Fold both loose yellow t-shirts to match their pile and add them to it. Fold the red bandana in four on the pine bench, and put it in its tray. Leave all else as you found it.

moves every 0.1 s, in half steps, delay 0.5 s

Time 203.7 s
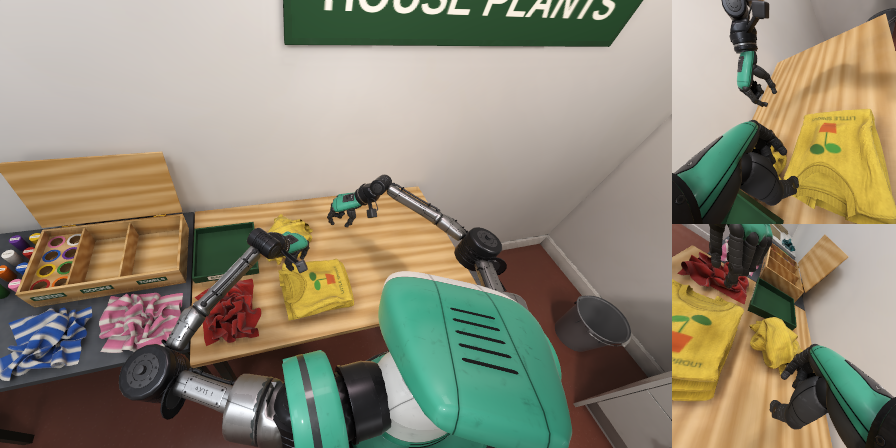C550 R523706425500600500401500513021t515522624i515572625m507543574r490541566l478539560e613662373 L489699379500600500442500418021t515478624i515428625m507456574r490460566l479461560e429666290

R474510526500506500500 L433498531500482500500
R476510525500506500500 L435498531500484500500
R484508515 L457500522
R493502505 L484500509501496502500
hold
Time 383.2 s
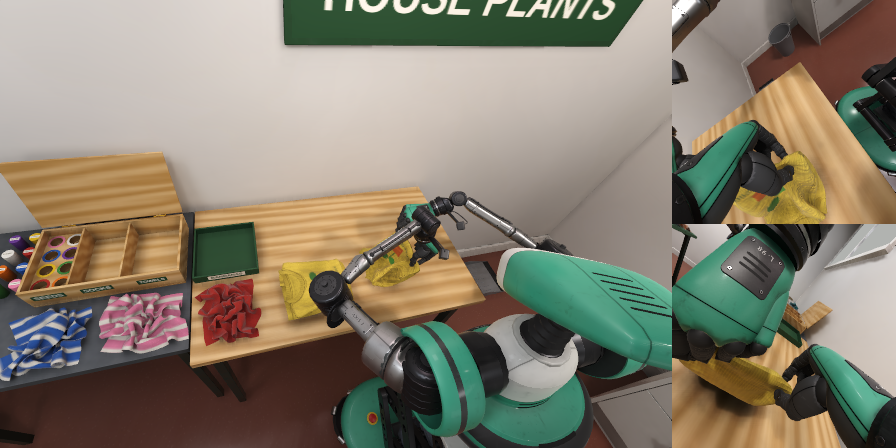C550 R578707419466594494407466484000t516538622i516558624m507545563r490543556l478542551e684681382 L586707387467594489412466468000t516462622i516442624m506455563r490457556l478458551e514678342

R463442478 L464442480
R468444480 L468446480499500498500e476464484
R474450483 L474450483e475456482
R478454483 L478454483e481462486
R483458483 L483458483e488472492
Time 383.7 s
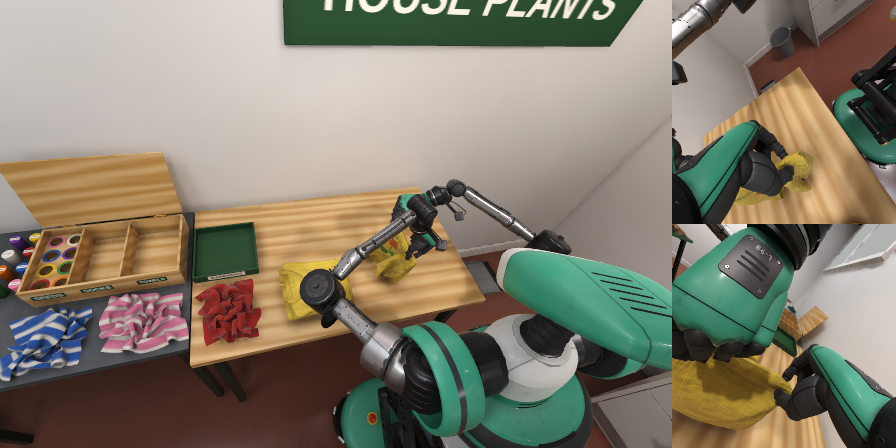C550 R569692415467594494407466484000t516538622i516558624m507545563r490543556l478542551e678674386 L577692383467594489412465468000t516462622i516442624m506455563r490457556l478458551e508671340

R484460483 L485460484e488470492
R485462484 L485462484e486462486
R487464484 L487464484
R489466483 L489466483
R493470481 L493468483
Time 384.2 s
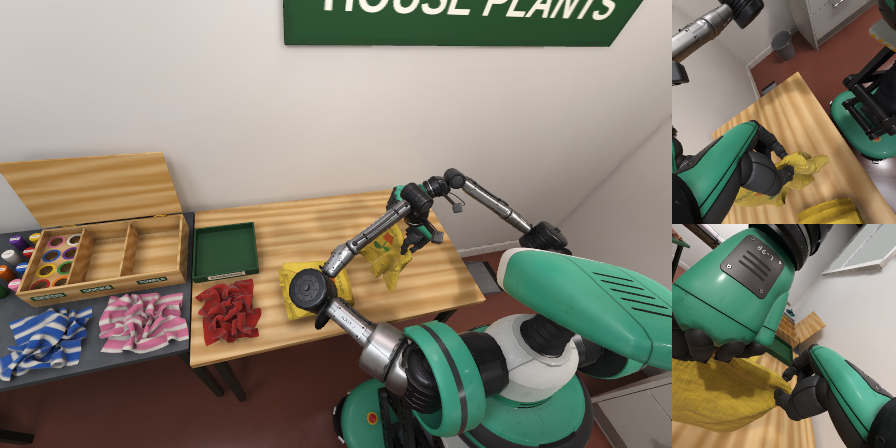C550 R561679411467594494407466484000t516538622i516558624m507545563r490543556l478542551e672667388 L570679379468594489411466468000t516462622i516442624m506455563r490457556l478458551e502663336

R495472487 L495474487e495478493
R499484492 L499484492e495482493
hold
hold
L500500500
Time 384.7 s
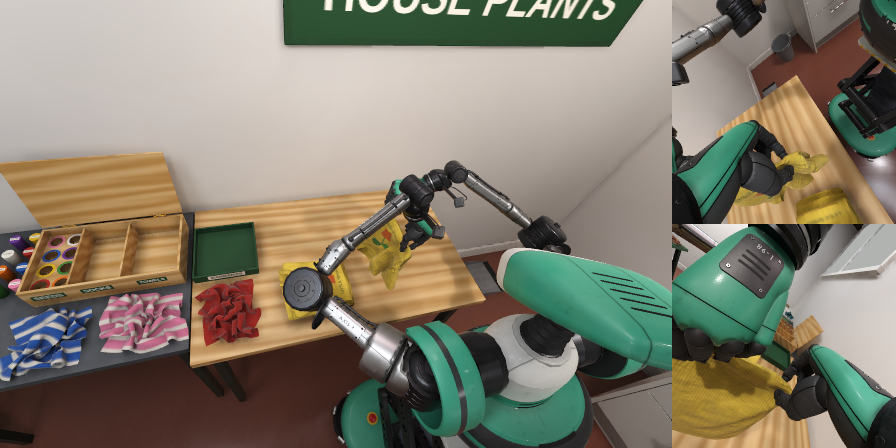C550 R558669407467594494407466484000t516538622i516558624m507545563r490543556l478542551e669663389 L566669375468594489411466468000t516462622i516442624m506455563r490457556l478458551e500656333

hold
hold
hold
hold
hold
